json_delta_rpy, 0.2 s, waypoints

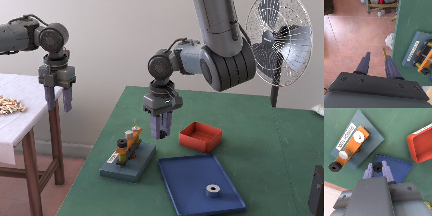R 317 -137 103, 0 0 -100, 83 -56 0, 27. L 284 168 153, 0 0 -100, 0 -100 0, 44. Base. Camera -756 -457 702, 87 26 -42, 30 -95 3

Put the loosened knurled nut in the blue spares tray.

{"right": {"position": {"x": -10.9, "y": -41.0, "z": -28.4}, "rotation": {"roll": -0.1, "pitch": 0.0, "yaw": -18.5}, "grip": 0.17}, "left": {"position": {"x": -0.1, "y": 0.1, "z": 0.1}, "rotation": {"roll": 0.1, "pitch": 0.0, "yaw": 0.1}}}
